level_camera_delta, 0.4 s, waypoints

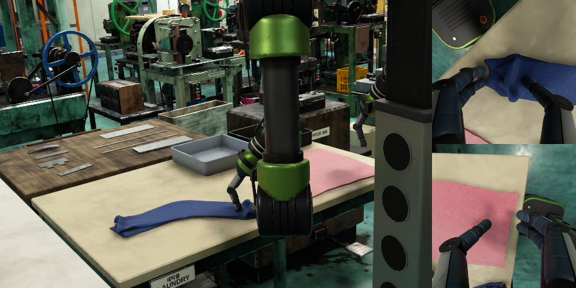R 417 491 1487, -4 100 3, 67 5 -74, 41, tips 0 -30 145, 12 28 146, -12 28 147. L 56 562 1262, -6 100 2, -98 -6 16, 58, tips 0 37 146, 12 -38 146, -12 -37 146. Base. Camera 581, -2 29 96, 100 7 0

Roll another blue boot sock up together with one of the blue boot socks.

R500500500500500500501t500499500i500500500m500501500 L493502502500500501487t500493499i500507500m500506500 B500500500
